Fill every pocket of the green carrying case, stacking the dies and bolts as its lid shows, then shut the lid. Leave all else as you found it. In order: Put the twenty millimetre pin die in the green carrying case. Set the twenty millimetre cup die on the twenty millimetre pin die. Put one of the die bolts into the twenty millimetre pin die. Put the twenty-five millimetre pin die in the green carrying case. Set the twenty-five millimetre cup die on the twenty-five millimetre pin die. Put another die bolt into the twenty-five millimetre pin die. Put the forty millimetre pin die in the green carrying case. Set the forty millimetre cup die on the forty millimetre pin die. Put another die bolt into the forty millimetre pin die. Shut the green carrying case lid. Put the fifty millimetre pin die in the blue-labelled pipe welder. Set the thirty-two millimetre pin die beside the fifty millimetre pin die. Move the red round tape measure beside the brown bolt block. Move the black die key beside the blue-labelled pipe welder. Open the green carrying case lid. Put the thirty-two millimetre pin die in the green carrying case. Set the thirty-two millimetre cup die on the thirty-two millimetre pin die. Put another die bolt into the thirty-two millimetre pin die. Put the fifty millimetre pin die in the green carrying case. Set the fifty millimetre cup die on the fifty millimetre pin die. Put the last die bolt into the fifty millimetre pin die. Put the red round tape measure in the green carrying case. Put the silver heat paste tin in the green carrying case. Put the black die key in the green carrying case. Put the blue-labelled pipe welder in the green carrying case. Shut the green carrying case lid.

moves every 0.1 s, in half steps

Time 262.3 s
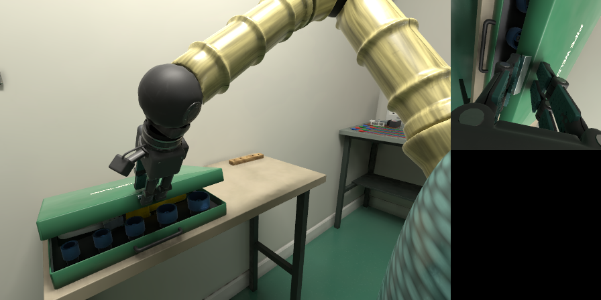C516 R463554358463580548451440563027e566450398

R511554486519500516500
R506538492513500511500
R503526495510500507500
R502522496506500505500
R502516496505500503500
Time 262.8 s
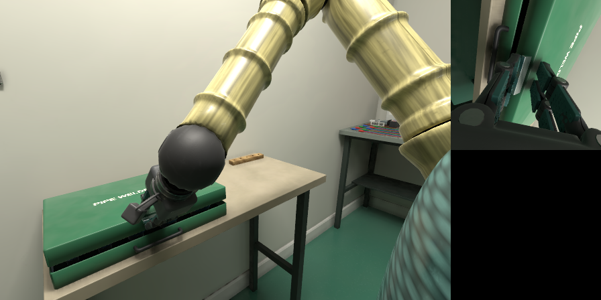C516 R465564356455569557458427554027e554448391

R501508498504500502500
R501506498504500502500
R501506498
R501508498502500501500
R501508498503500504500
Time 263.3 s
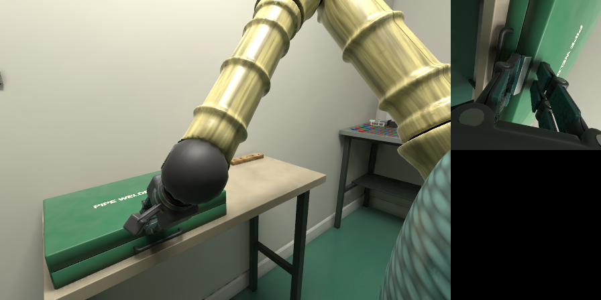C516 R465567355454566559459425552027e551448389

R501508498e485506499
R501510498504500502500e485506499
hold
hold
hold
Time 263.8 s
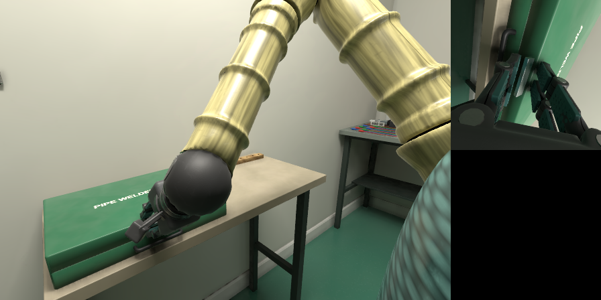C516 R465568355453564561461423550027e548449388

R511490487
R518476476498500499510
R520462472
R518456476500500500533e533476487
R516448481e542476491
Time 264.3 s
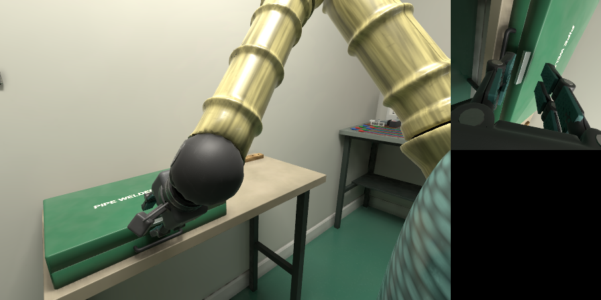C516 R469562350453564561461423550041e553444385

R512442484498502499540e548476492
R511438486e551478491
R509440486500500500538e551480491
R508442488e547482494
R507448490e541486493
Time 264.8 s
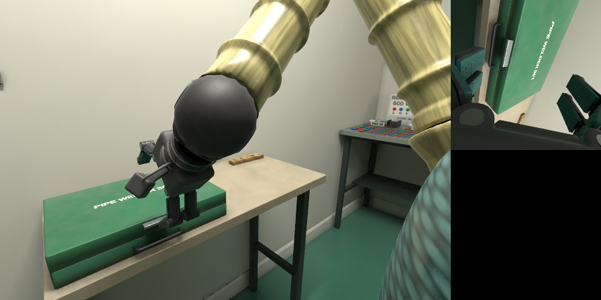C516 R473544346453564560461423551112e567438383

R504468495e524492496
R501490498
hold
hold
hold
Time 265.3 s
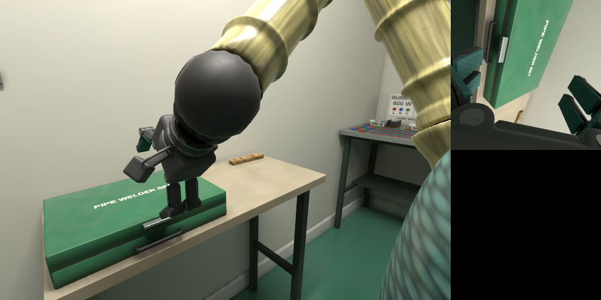C516 R473541345453564561461423551112e570437383

hold
hold
hold
hold
hold
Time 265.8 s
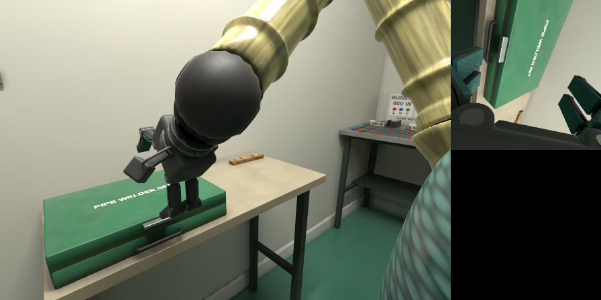C516 R473541345453564561461423551112e570437382

hold
hold
hold
hold
hold
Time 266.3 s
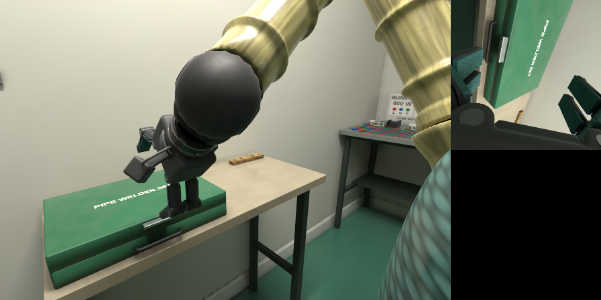C516 R473541345453564561461423551112e570437382

done
